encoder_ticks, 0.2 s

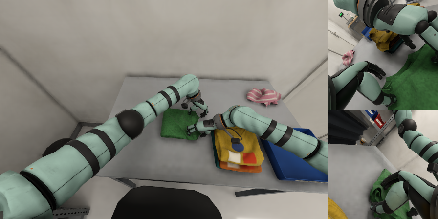R joints 42 57 -50 108 113 -56 -36, 411 -114 29, 1 21 -98, 3 98 21, 46, tips 13 10 104, 18 69 105, 3 68 105. L joints 73 -4 -36 41 84 -87 -24, 528 -125 28, 1 16 -99, 3 99 16, 52, tips 12 -7 104, 18 -71 105, 3 -71 105. Torso joints 236. Base. Camera 144 5 553, 61 6 -79, 8 -100 -1
2527,2697,1474,3278,3330,1411,1639,46,13,10,104,18,69,105,3,68,105,2876,1999,1633,2511,3002,1058,1776,52,12,-7,104,18,-71,105,3,-71,105,236,0,0,2048

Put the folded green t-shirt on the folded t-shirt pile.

2528,2694,1473,3272,3333,1410,1636,46,13,10,104,18,69,105,3,68,105,2880,1996,1635,2496,3005,1061,1767,52,13,-7,104,18,-71,105,3,-72,105,236,0,0,2048
